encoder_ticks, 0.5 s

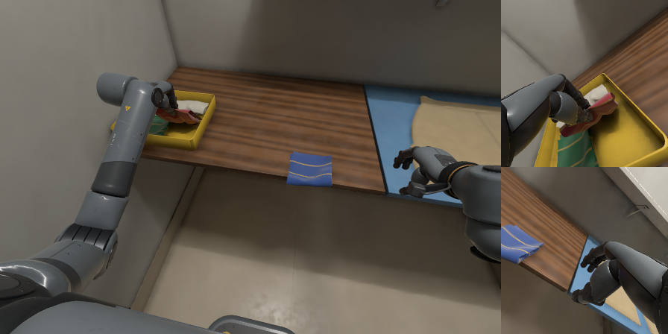R joints 93 106 -125 138 7 -39 100, 514 -279 118, 25 0 -97, 97 0 25, 50, tips 17 13 124, 27 80 125, 6 80 125, -13 40 67. L joints 22 28 6 96 25 -66 5, 678 386 101, 27 -2 -96, -96 -1 -27, 0, tips 16 -36 125, 24 -53 126, 6 -53 126, -14 -43 56. Torso joints 598. Base. Head 11 50. Camera 125 15 547, 62 13 -77, 20 -98 0
3107,3250,620,3622,2132,1605,3182,50,17,13,124,27,80,125,6,80,125,-13,40,67,2294,2365,2116,3136,2336,1297,2103,0,16,-36,125,24,-53,126,6,-53,126,-14,-43,56,598,0,0,2048,2178,2622

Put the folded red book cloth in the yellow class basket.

3107,3250,620,3622,2132,1605,3182,50,17,13,124,26,79,124,6,80,125,-13,40,67,2272,2373,2122,3164,2347,1255,2105,0,19,-64,115,23,-39,121,6,-40,120,-13,-43,56,598,0,0,2048,2178,2623
